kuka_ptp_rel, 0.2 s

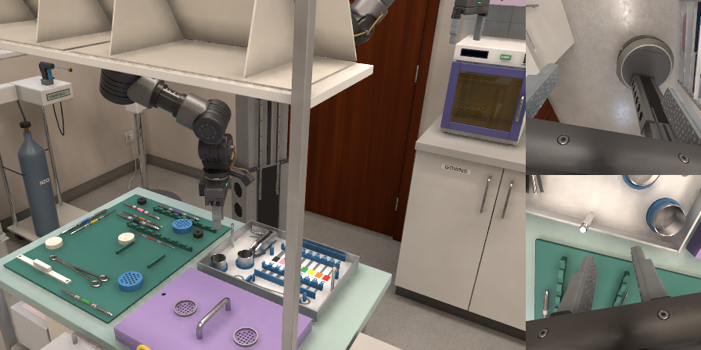R joints 79 72 -106 121 -69 -16 -97, 350 -445 106, 0 0 -100, 80 -60 0, 38. L joints -12 140 26 114 -72 46 139, 399 412 511, 0 0 -100, 0 -100 0, 110. Torso joints 929. Base. Camera 1314 -957 760, -75 50 -43, 55 83 1

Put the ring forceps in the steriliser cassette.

R: PTP_REL {A1 -1.12, A2 4.08, A3 0.80, A4 -1.49, A5 1.15, A6 1.01, A7 8.63}
L: PTP_REL {A1 -0.01, A2 -0.04, A3 -0.07, A4 -0.06, A5 -0.01, A6 -0.02, A7 -0.11}
